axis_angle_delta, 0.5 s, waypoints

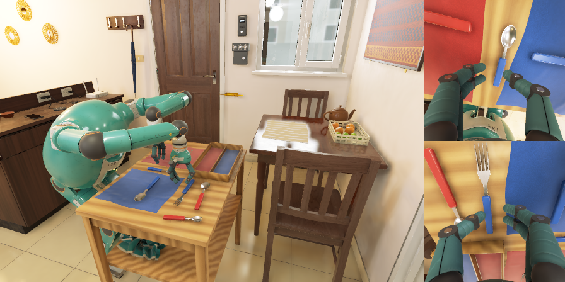R 583 -136 815, -1 0 -100, -100 0 1, 30, tips 0 -24 145, 12 23 147, -12 23 146. L 395 1 822, 1 1 -100, 14 -99 -1, 30, tips 0 24 145, 12 -23 147, -12 -23 147. Base. Camera 969 -906 1356, -28 88 -39, 95 30 -1

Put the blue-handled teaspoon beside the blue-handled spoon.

right position: 1.7 0.2 -0.6; rotation: 0.07 -1.00 0.02 0.2; gripper: 3.1; thumb: 0.0 0.0 0.0; index: 0.0 0.0 0.0; middle: 0.0 0.0 0.0
left position: -0.5 -1.4 -0.6; rotation: 0.01 0.00 -1.00 8.4; gripper: 3.1; thumb: 0.0 0.1 0.0; index: 0.0 0.0 0.0; middle: 0.0 0.0 0.0
base: 0.0 0.0 0.0
